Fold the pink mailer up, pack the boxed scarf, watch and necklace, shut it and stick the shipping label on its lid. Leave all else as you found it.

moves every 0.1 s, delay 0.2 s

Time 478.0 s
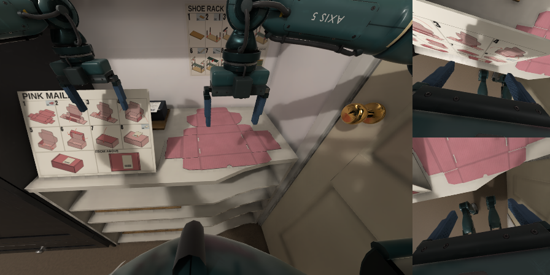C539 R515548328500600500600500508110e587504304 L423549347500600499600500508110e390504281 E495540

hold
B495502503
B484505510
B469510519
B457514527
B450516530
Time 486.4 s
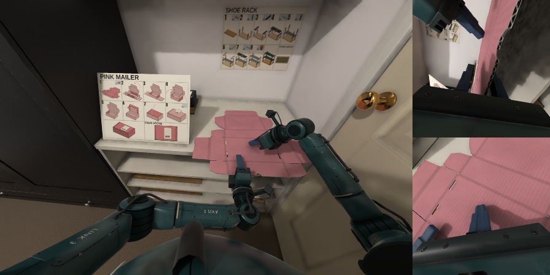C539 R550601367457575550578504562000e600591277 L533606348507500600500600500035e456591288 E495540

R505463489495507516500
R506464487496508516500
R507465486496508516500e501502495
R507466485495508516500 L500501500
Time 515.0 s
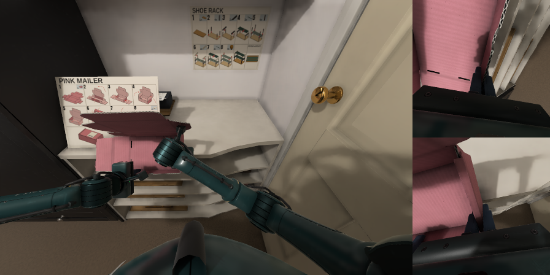C539 R474604350500578562600498503009e538594293 L429616339499566575502575434003e370552262 E495540

R491502500 L491502499499499501500 B500495495
R495502501 L495502500 B500497497
hold
hold
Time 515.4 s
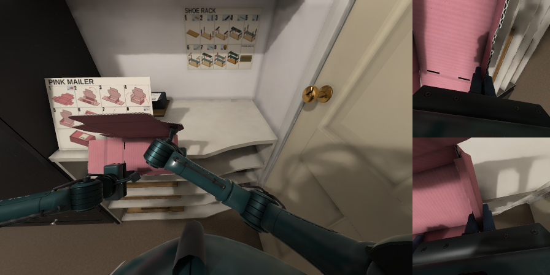C539 R469604349499578563600498505009e534593292 L424616337498566575503575434003e369550257 E495540

R509491505500497500500 L510490499497497500500
R518481509499495500500 L521481497494495499500
R525481512499493500500 L530481495492494499500
R527487513500492500500 L534488494491493498500
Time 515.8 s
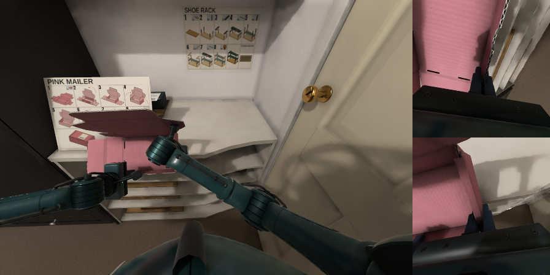C539 R471602350497579562600498508009e536592293 L427613337495568573506573432003e370550258 E495540

R530492516500492501500 L538492493489493498500
R532492518500491501500 L541492493488493498500e527500544
R533491521500491501500 L544491495488493497500e534499545
R534491524500491501500 L547490497488493496500e538500542
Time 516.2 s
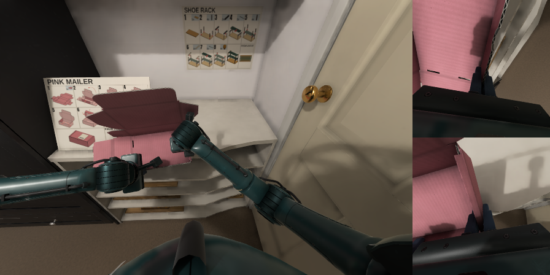C539 R483597356489580559598498520010e546592296 L442607335487578561517563424003e377551274 E495540

R535494529500490501500 L549492501487492495500e542501539
R535497534500489500506 L551495506487492494500
R534500540500490500500 L551496511487491493500
R533500543500490501500 L551495514488491493500
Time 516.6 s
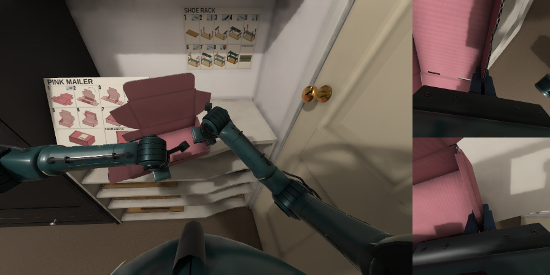C539 R498595366480582554593499537010e559590299 L462603335483588544532547418003e395551294 E495540

R533501545501490500506 L551496518488491492500
R534504546501491499500 L551497521489491492500
R533506544501492499500 L549499522489492492500
R533507542501492499500 L547499523490492491500
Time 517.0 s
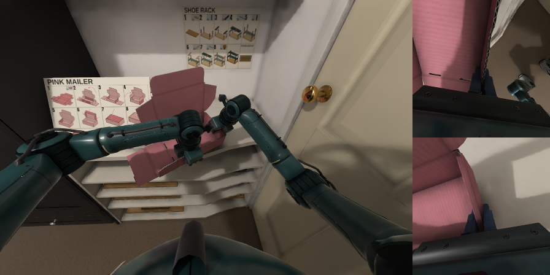C539 R511595382470583546584501554011e568584303 L484601343485596524551528418004e418552306 E495540

R531508540502493499500 L545500523491492491500
R529507538502493499500 L542501522493492492500
R526504533502494499500 L539501519496493495500
R523502528502495499500 L534501515499494498500
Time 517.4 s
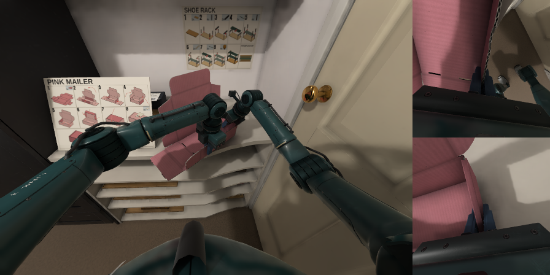C539 R523599398463584539575502567011e570575308 L504601354493599508565510425004e441552309 E495540

R514502523502495500500 L525503510500495499500
R505505517502497500500 L513505506501497499500
R501509512502499499500 L505504502501499499500
R502513508 L502502499
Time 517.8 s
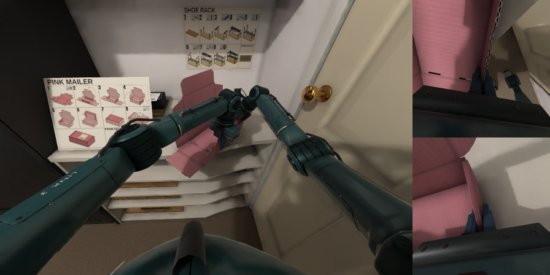C539 R530600407459584534566502575010e566564314 L516601360495600505574507433004e462548307 E495540

R503511506
hold
hold
hold
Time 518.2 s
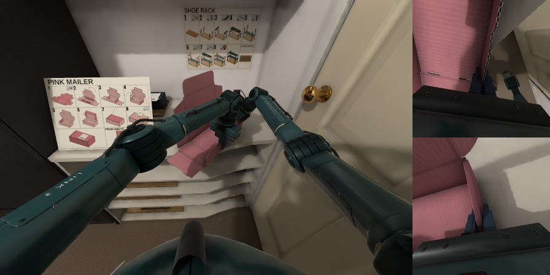C539 R530602408457584534564501576011e564562315 L516602361494600505575508434003e466548306 E495540

R500514504501500498500 L501500499500501499500
R496519504501497498500 L500500500500500500500
R497519503
L500501501
hold
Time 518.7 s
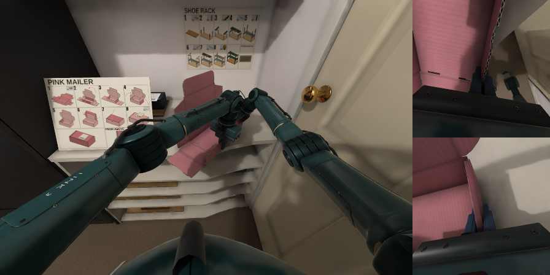C539 R529603408456583533562501579010e563560316 L516602361494600505576508436003e466548307 E495540

R498515502500501499506
hold
hold
R498519502500501500508
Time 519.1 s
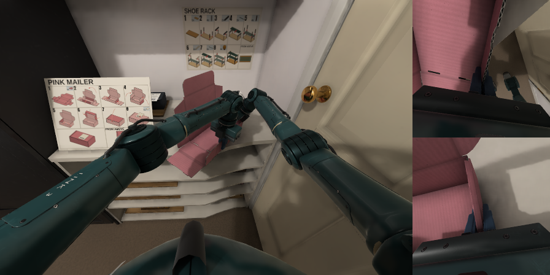C539 R529603409457584533561500579009e562560316 L516602362493600506576509436003e466548307 E495540

R498523502
hold
hold
R499522502
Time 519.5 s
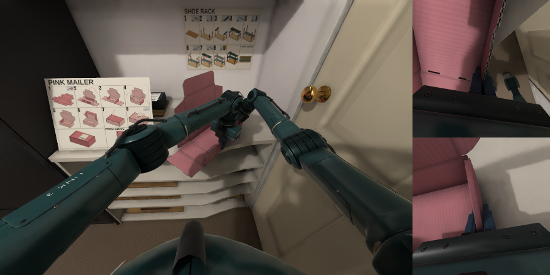C539 R529604409457584533562500579010e562559317 L516602362493600506576509436003e467548307 E495540

hold
hold
hold
R499526501
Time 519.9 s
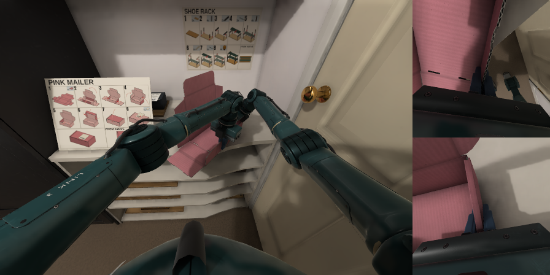C539 R529604409457584533562500579010e561559317 L516602362493600506576509436003e467548307 E495540

R499529501
R499529501500501500508
R499529501
hold
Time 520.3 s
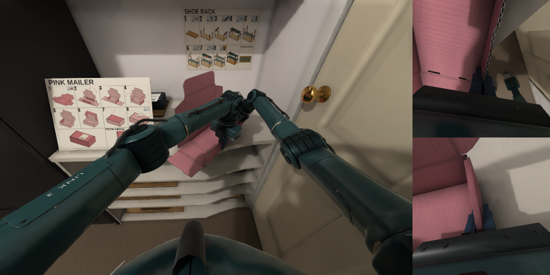C539 R529604409457584534562500579010e561559317 L516602362493600506576509436003e467548307 E495540

hold
hold
hold
L500502502499500500500
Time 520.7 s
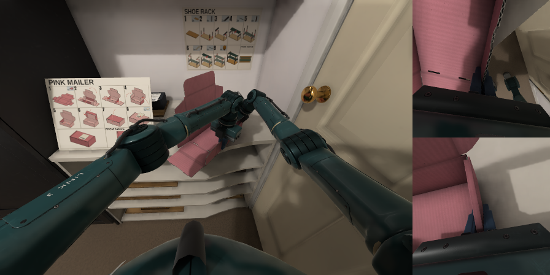C539 R529604409457584534562500579010e561560317 L516602362493600506576509436003e467548307 E495540

hold
L500503502
hold
L500503502499500500500
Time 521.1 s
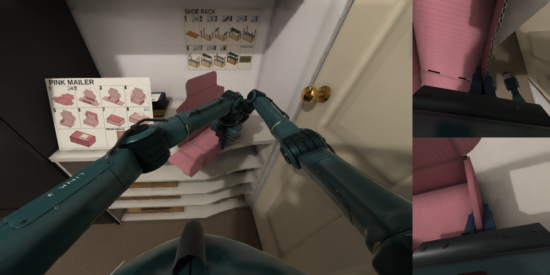C539 R529605409458584534562499579010e561559317 L517602362492600505577509437003e468548307 E495540

hold
hold
hold
R499516501500501500490 L500502501500501500519
R500506501 L500499500
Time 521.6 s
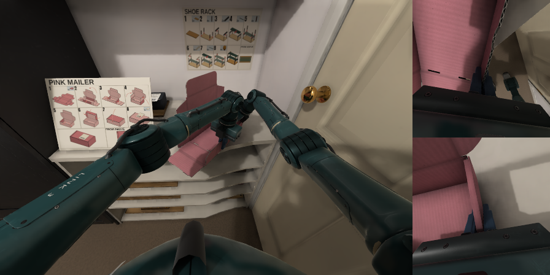C539 R529605409458584534562499579010e561559317 L517602362492600505577509437003e468548307 E495540

R500504501 L498484499501498498500
R500504501501500501500 L496468498501494496500
L495462496501492495500
L497465495502491494478
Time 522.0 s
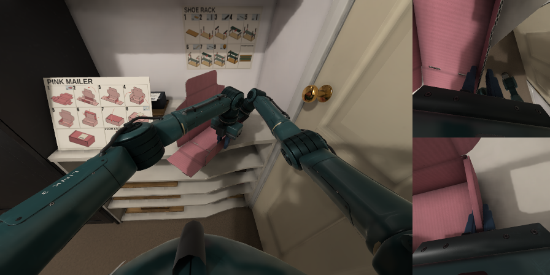C539 R529604408458584534562500578009e562560316 L516597360495600506579508439022e464547307 E495540

L498478493502486491500
L498490491503481489500
L498497490503478488500e468515501
L499498488503478487500e469515500
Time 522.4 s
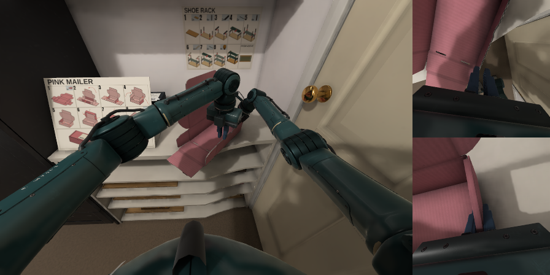C539 R529604409458584533562500579009e562560316 L515584357505599509589500455006e455545310 E495540

L499498488503478487500
L499497489504477487500
L498499489504477486500
L497503488504477486500
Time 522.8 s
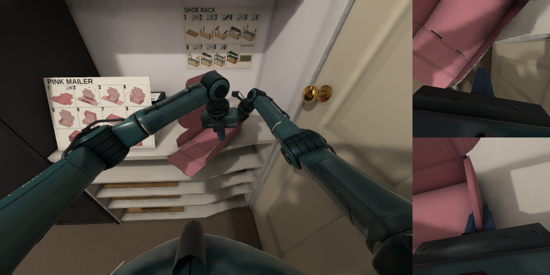C539 R529604409458584533562500579009e562560316 L515583352519596519598484486000e442551310 E495540

L496506487504475485500
L496508487504474484500
L494510487504473484500
L494511487504473484500
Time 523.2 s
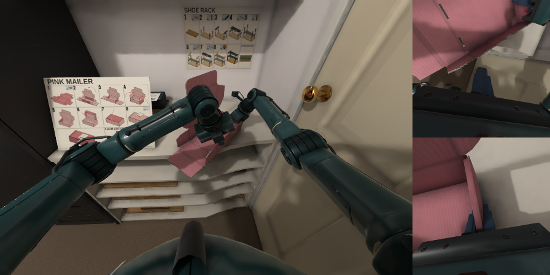C539 R529604409458584533562500579009e562560316 L513584346530589535591462519000e432561307 E495540

L494513488504474485500
L494517490504474485500
L493526494504474485500e493531478
L492531498504476486500e494530477
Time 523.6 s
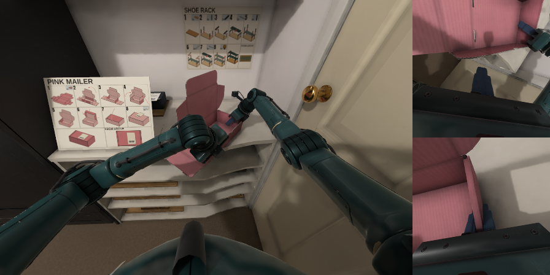C539 R529604409458584533562500579009e562560316 L511589341532578553566441547000e426574300 E495540

L495521499503486491500
hold
L500501501
hold
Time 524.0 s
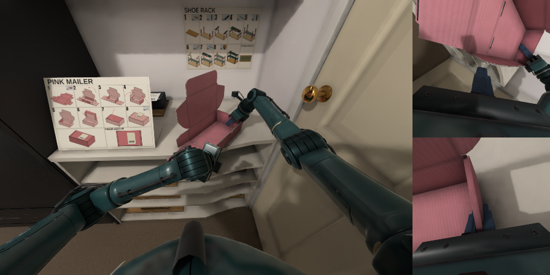C539 R529604409458584533562500579009e562560316 L508598339529570565540429559000e423586291 E495540

hold
L502501500499499501500
L500502502
L483501513499500499500
L466499527499503498500
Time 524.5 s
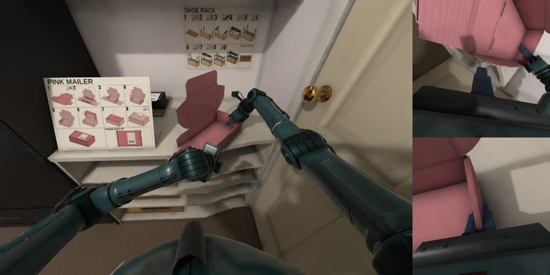C539 R529604409458584533562500579009e562560316 L509599339528571565540430559000e424586292 E495540

L471498537497506498500e471486499
L486498542496508498500e486483507
L504499540495509497500e505485513
L516500534495508498500e518487517
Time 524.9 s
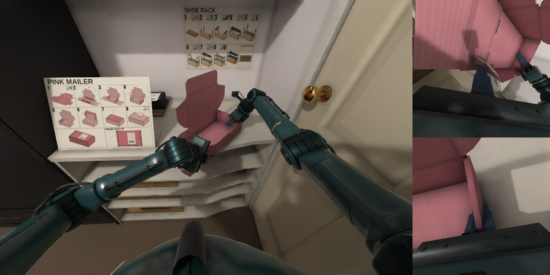C539 R529604409459584534563500578009e562560316 L499599349532572562541431559000e415583291 E495540

L523499522496506499500
L524500511497504500500
L523501505497503500500
L522501504497503500500
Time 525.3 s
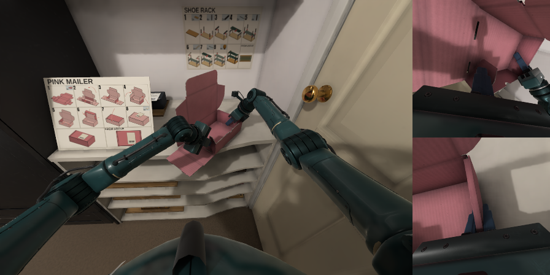C539 R529604409458584534562500578009e562560316 L504598363541575552546434559000e420577297 E495540

L514501503
L501500500500500500500
L475500490503497500500
L451499481505495500500e452509479
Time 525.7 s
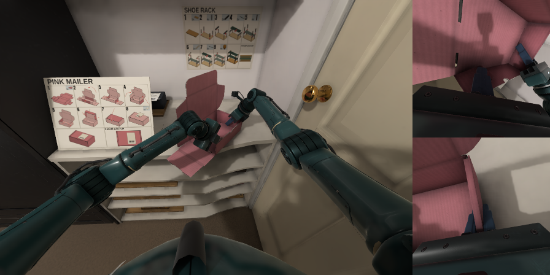C539 R529604409458584533562500579009e562560316 L513598365543577547549436560000e428575300 E495540

L443497474507491500500e445509471
L445495474509489501500e450508468
L444498483509491501500e453504466
L441502497507494500500e455498466
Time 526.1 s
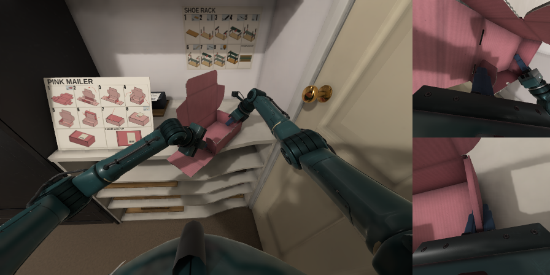C539 R529604409458584533562500579009e562560316 L496598358539573556544432559000e412579292 E495540

L444503513505497499500e462492471
L455503526504499499500e476490483
L478505540502501499500e498493504
L502505544500502498500
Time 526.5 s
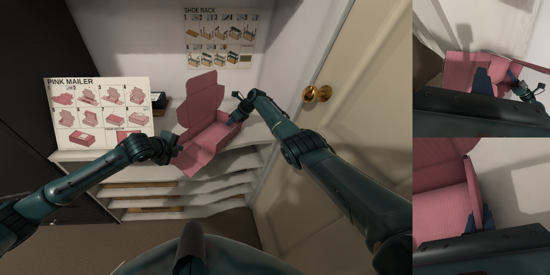C539 R529604409458584533562500579009e562560316 L472597356533567567538426555000e393578278 E495540

L521502516500500499500
L535500485501498501500
L540499479500493504500
L544498492500489507500
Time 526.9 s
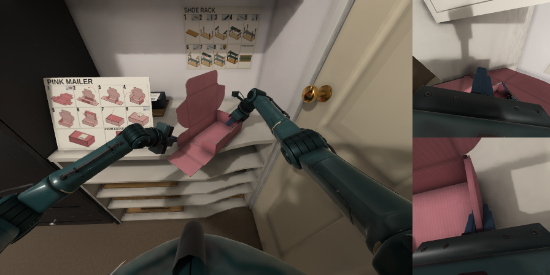C539 R529604409458585533562500578009e562559316 L469599369535565568538424553000e396577282 E495540

L543498510499488508500e554501532
L536499522498488507500e554492532
L522500526497492505500
L508501526497497503500
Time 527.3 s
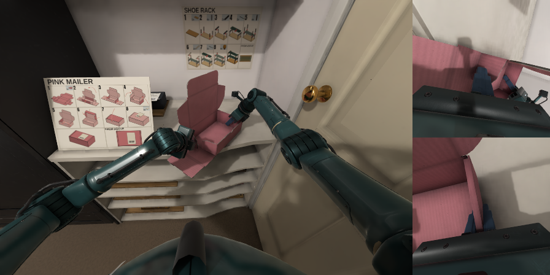C539 R529604409458584533561500579009e562560316 L486598366519567571537427558000e413581291 E495540

L501501526497499501500
L500501524497499501500
L500500515498499500500
L500500501
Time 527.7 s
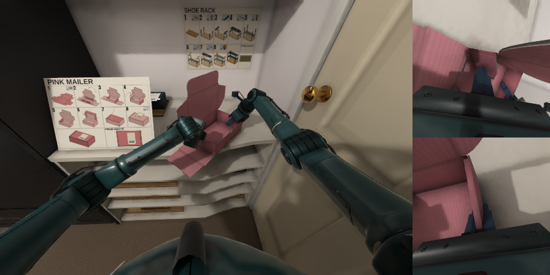C539 R529604409458584533562500578009e562560316 L492598378510571570536432564000e426577299 E495540

L497499474501504498500e480508490
L492498450502507497500e463515480
L485498440504505500500e460516475
L480498440507502504500e465513475
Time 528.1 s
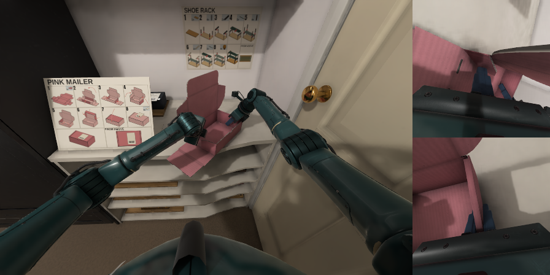C539 R529604409458584533562500578009e561560316 L492598377512572569536433565000e425577298 E495540

L476500444507500506500e467510474
L472503446505499505500e467508472
L467507448e463504468
L466513453
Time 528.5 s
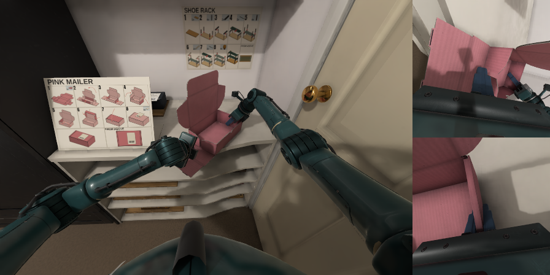C539 R529604409458584533562500579009e562560316 L484597351513566574541429557000e409583287 E495540

L476530470500500501500
L488543485
L496531495
L499511498
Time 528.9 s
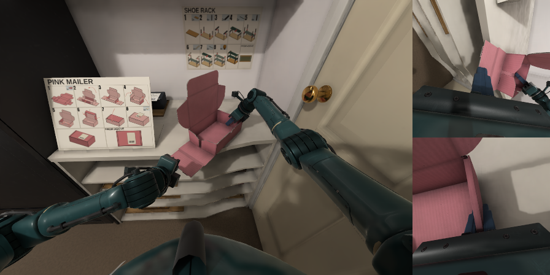C539 R529604409458584533562500579009e562560316 L471604333511565575543428555000e394585272 E495540

hold
hold
L507500516500501500500e507497512
L514498529500502500515e514497521
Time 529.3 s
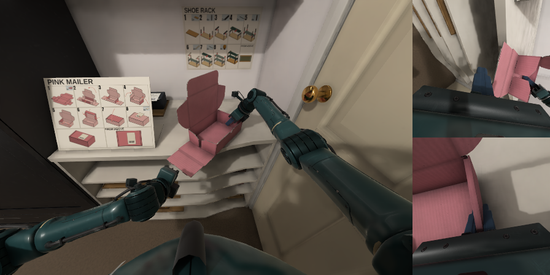C539 R529604409458584533562500579009e562560316 L470611331511565576543428555000e393587268 E495540

L511485523499501500500e512495521
R500504500 L504471510e506491518
L503462507500501500500e505488518
L503464508499500501520e507487520
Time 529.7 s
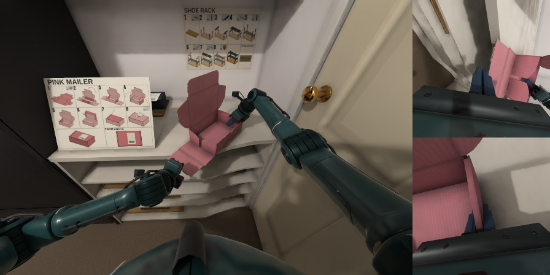C539 R530604409458584534562499578009e562559316 L473610338511566575544429555007e397586274 E495540

L507463514
R499504499 L512465522500500500529
L516471529500500500500
L520479533500500500523
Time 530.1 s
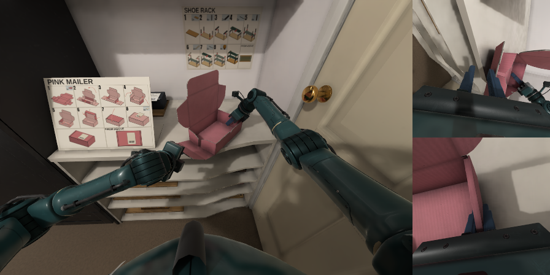C539 R529604409458584534563500578009e562560316 L475593343511566574544430556032e400580283 E495540

L523488533501498501500e529489524
L523496531502497502507
L519502524501498503500
L513506516499498503500
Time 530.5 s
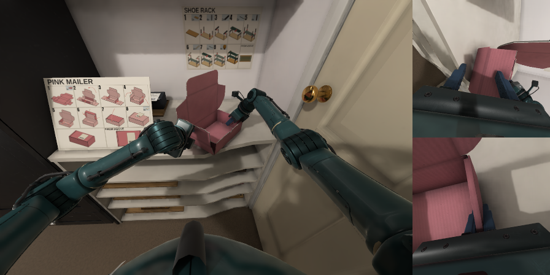C539 R529604409458584534563500578009e562560316 L484584356510566574544430556064e412575294 E495540

L511508513498498503500
L510510513497499504500
L510517513493499508500
L509523512489498512500
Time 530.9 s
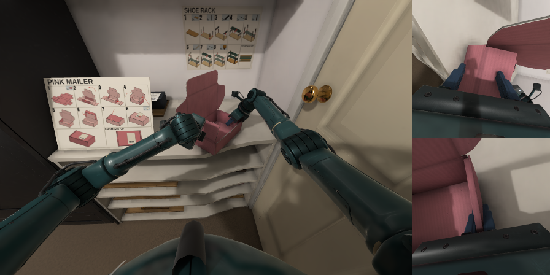C539 R529604409458584534562499578009e562560316 L491585365505566575545432558066e422574299 E495540

L506524507487498514500
L503520502486499515491
L500517498485499516500
L498514497486499516482e526486507
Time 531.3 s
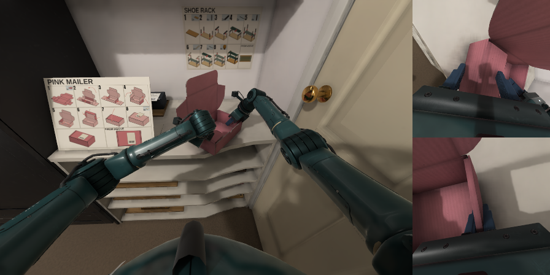C539 R529604409459585534562499578009e562559316 L494593369491576565553449567067e433571303 E495540

L497510496486499516500e526484506
L497505495486499516480
L497500495486499514500
L496497495488500510463
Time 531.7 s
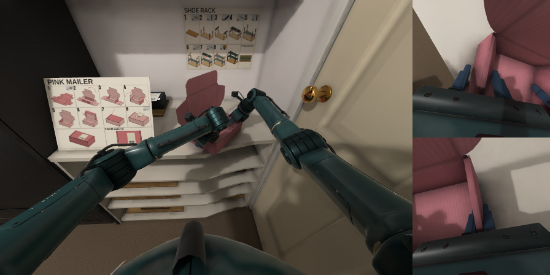C539 R529604409459585533562499578009e561559316 L493599368471583548561478576046e445565306 E495540

L497496497493500506500
L497496498
L497498498
hold
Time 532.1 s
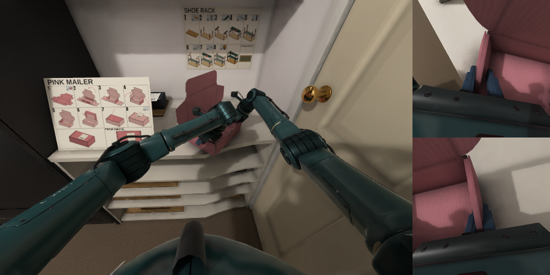C539 R528604408457584532561501579009e561560316 L493598367458584535563499578022e454560307 E495540

hold
hold
hold
hold
